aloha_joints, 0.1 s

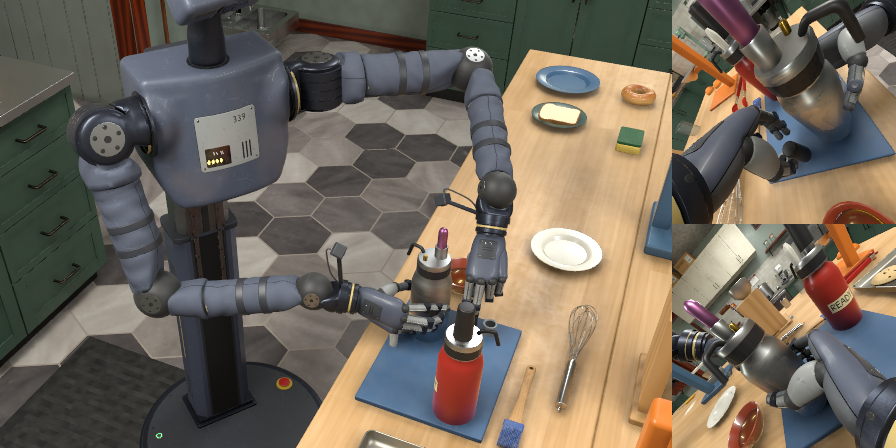R joints 18 -2 -54 88 4 -18 92, 476 251 103, 0 98 -18, 100 1 1, 72, tips 15 6 125, 20 96 127, 4 91 125, -13 90 122, -28 92 108. L joints 95 75 -116 103 102 -33 -25, 514 335 85, 0 0 -100, -73 69 0, 40, tips 15 -20 125, 24 -75 125, 7 -75 126, -10 -41 66, -21 -39 60. Torso joints 807. Base. Camera 1365 -476 1106, -70 41 -59, 50 87 1
[1.656, 1.308, -2.031, 1.806, 1.776, -0.576, -0.436, 0.42, 0.015, -0.020, 0.125, 0.024, -0.075, 0.125, 0.007, -0.075, 0.126, -0.010, -0.041, 0.066, -0.021, -0.039, 0.060, 0.319, -0.035, -0.951, 1.537, 0.073, -0.312, 1.613, 0.75, 0.015, 0.006, 0.125, 0.020, 0.096, 0.127, 0.004, 0.091, 0.125, -0.013, 0.090, 0.122, -0.028, 0.092, 0.108, 0.807, 0.000, 0.000, 0.000]

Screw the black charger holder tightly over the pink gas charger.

[1.622, 1.293, -2.039, 1.792, 1.757, -0.538, -0.428, 0.33, 0.015, -0.024, 0.125, 0.024, -0.070, 0.125, 0.007, -0.069, 0.126, -0.010, -0.041, 0.065, -0.021, -0.039, 0.060, 0.319, -0.035, -0.951, 1.539, 0.073, -0.314, 1.613, 0.60, 0.017, 0.042, 0.119, 0.020, 0.086, 0.128, 0.004, 0.077, 0.123, -0.012, 0.085, 0.122, -0.028, 0.093, 0.108, 0.807, 0.000, 0.000, 0.000]
